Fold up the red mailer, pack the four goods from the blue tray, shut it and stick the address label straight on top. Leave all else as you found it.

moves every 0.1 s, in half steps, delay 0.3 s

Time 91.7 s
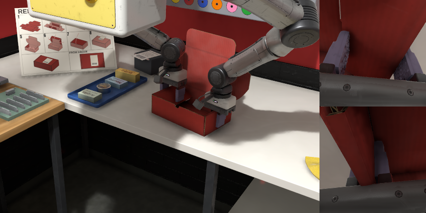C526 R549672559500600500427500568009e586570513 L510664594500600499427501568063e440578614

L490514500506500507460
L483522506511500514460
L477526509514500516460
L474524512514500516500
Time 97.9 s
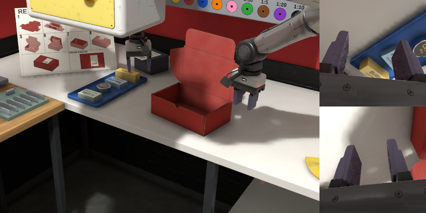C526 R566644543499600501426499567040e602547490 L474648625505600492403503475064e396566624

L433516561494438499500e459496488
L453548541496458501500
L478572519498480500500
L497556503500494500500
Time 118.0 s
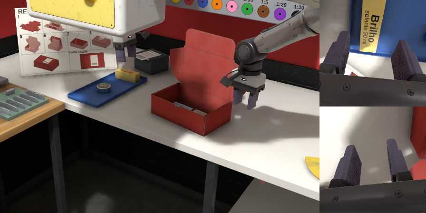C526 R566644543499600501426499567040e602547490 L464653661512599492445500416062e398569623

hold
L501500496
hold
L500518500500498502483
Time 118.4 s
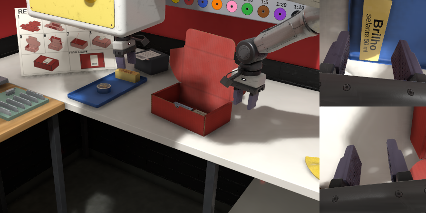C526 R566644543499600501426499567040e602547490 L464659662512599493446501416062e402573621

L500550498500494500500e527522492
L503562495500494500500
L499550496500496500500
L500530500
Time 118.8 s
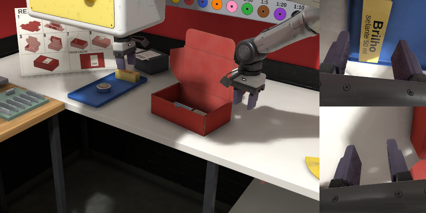C526 R566644543499600501426499567040e602547490 L464661662512599493446500416062e403573621

hold
hold
hold
hold
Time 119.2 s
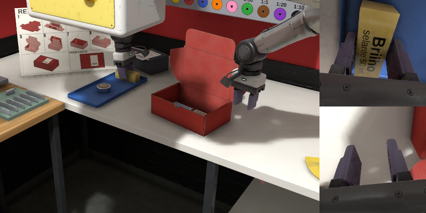C526 R566644543499600501426499567040e602547490 L464671661512599493448500414045e408578619

L500500500500500500497
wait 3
L500500500500500500497
hold
L500500500500500500497
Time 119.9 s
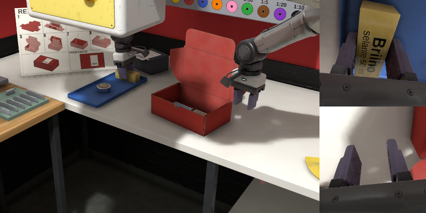C526 R566644543499600501426499567040e602547490 L464671661512599493448500414042e409579618

hold
L500500500500500500497
hold
hold
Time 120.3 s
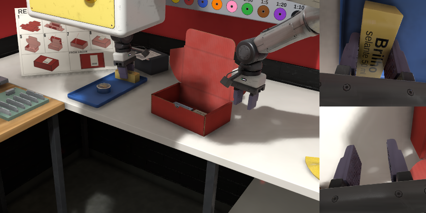C526 R566644543499600501426499567040e602547490 L464671661512599493448500414036e409579618

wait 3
L500460500
L500422502
L499402504
L503408497
L513426473498502500500e466458515
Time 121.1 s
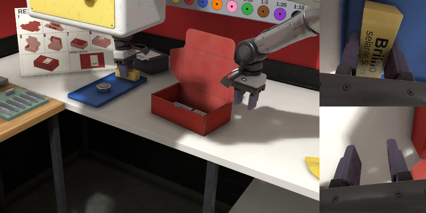C526 R566644542499600501426499567040e602547490 L464665661512599493448501414036e407577619

L519448447
L528472420500504500500
L534490401500506500500
L542500391500506500500
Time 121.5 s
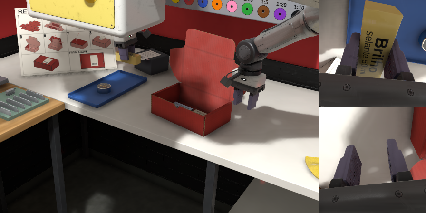C526 R566644543499600501426499567040e602547490 L466647656512599493448500415036e396566624

L546500392500506500500e514512497
L553500393498508500500e528516498
L558498398498508500500e538520498
L561500401500506500500e548526494
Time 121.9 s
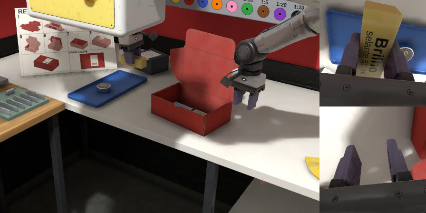C526 R566644543499600501426499567040e602547490 L473646637512599493445501417036e394567623

L565500404500506498500e558526492
L572500407500508498500e569528489
L578500414500508500500e579530487
L585500418498508500500e588528483
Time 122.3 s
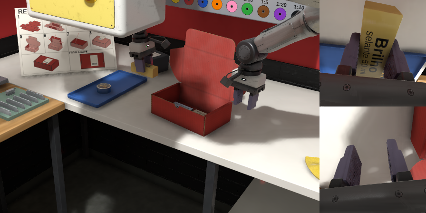C526 R566644543499600501426499567040e602547490 L487646612511599492440500420036e405573622

L590502425498508500500e595524478
L591504438500508500500e596520471
L585512449500508500500e589518469
L556538467e563522468
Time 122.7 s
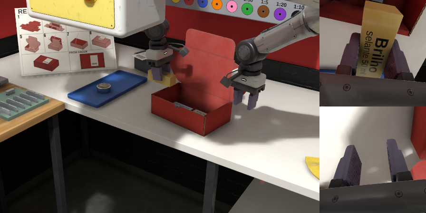C526 R566644543499600501426499567040e602547490 L505646595511599491435500424036e424579618

L526564486
L505576497
L500572500
L500554500
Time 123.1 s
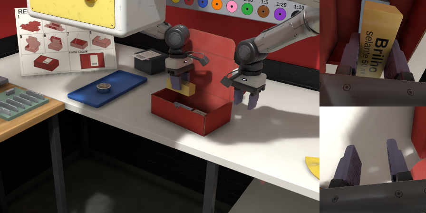C526 R566644543499600501426499567040e602547490 L518651587510599490433500426036e436582613

L498532500
L498512502
L498504502
hold
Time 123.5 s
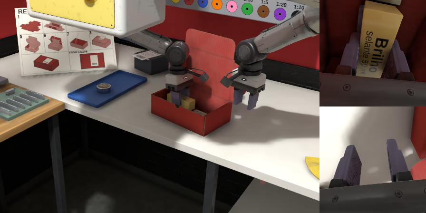C526 R566644543499600501426499567040e602547490 L518665587510599490433500426036e439589606

hold
L500500500500500500512
hold
hold
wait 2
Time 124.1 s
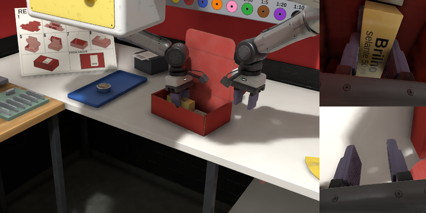C526 R566644543499600501426499567040e602547490 L518666587510599490433500426036e439589606

hold
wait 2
L500456500500500500523e494478522
L498414500e488460537
L488402511e476458542
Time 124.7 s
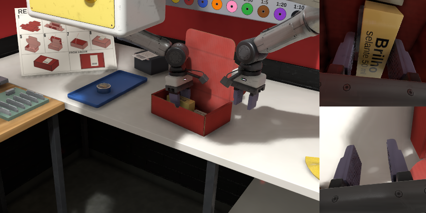C526 R566644543499600501426499567040e602547490 L518666587510599490433500426048e439589606

L469420519500498500500e461464539
L436454534500496500500e430472537
L405484551500494500500e403478535
L386500561500494500500e385480529
